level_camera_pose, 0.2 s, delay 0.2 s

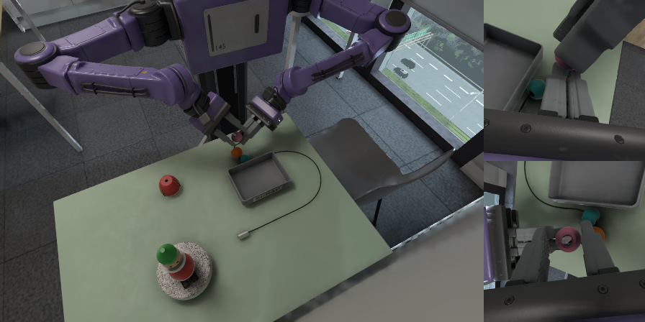R -27 558 436, 64 76 -9, -62 45 -64, 38. L -11 594 448, -68 45 -58, -65 -1 76, 6. Base. Camera 672, -1 85 53, 100 2 0
R493640359564576491438545436038 L497648362432545442435499576006 B500500500

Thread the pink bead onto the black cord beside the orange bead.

R492636357565576491438545436038 L497648362432545442435500576000
